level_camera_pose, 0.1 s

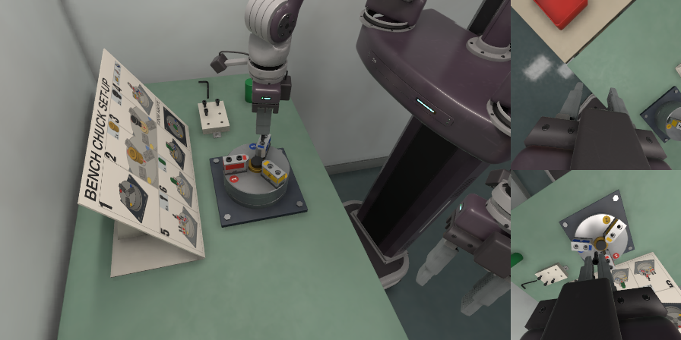R 31 431 476, 0 100 0, -2 0 -100, 12. L 267 394 131, -22 94 -27, -78 0 63, 48. Base. Camera 624, 3 77 63, 100 -4 0
R508608369500600500498500400012 L567599283478594473422500563048 B500500500

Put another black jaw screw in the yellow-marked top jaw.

R512609360501600500521500402000
